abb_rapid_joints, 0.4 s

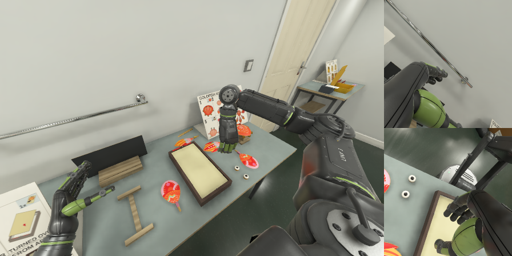R joints 83 69 -73 104 102 -108 -133, 401 -367 203, 40 -3 -91, -90 18 -40, 43, tips 15 18 124, 21 76 125, 4 76 125, -12 76 121, -27 79 109. L joints -13 16 -6 133 49 -15 49, 423 107 255, 47 -88 10, -83 -48 -29, 96, tips 15 12 123, 21 -106 124, 4 -106 125, -13 -107 122, -28 -104 102. Torso joints 380. Base. Camera 97 -42 603, 70 -37 -60, -47 -88 0
T_ROB_R: MoveAbsJ [83.3,69.4,-73.1,104.0,101.9,-108.2,-132.7], vmax, fine, tool0;
T_ROB_R: g_MoveTo 42.7;
T_ROB_R: Set_thumb [15.2,18.0,124.5];
T_ROB_R: Set_index [21.0,75.8,125.5];
T_ROB_R: Set_middle [3.6,75.6,125.2];
T_ROB_R: Set_ring [-12.3,75.8,121.2];
T_ROB_R: Set_little [-27.5,78.5,109.2];
T_ROB_L: MoveAbsJ [-13.3,15.5,-6.1,133.2,49.3,-14.5,48.7], vmax, fine, tool0;
T_ROB_L: g_MoveTo 96.0;
T_ROB_L: Set_thumb [15.0,12.0,123.1];
T_ROB_L: Set_index [21.1,-105.6,124.2];
T_ROB_L: Set_middle [4.0,-106.2,125.3];
T_ROB_L: Set_ring [-12.6,-106.9,121.5];
T_ROB_L: Set_little [-28.1,-104.4,102.2];
Set_torso [380.4];
Set_base [0.0,0.0,0.0];

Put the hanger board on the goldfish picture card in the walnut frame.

T_ROB_R: MoveAbsJ [82.9,64.7,-71.9,101.6,108.7,-105.4,-112.9], vmax, fine, tool0;
T_ROB_R: g_MoveTo 43.0;
T_ROB_R: Set_thumb [15.1,17.4,123.8];
T_ROB_R: Set_index [20.9,76.0,125.4];
T_ROB_R: Set_middle [3.7,76.4,125.8];
T_ROB_R: Set_little [-27.6,78.1,109.1];
Set_base [0.0,0.1,0.0];
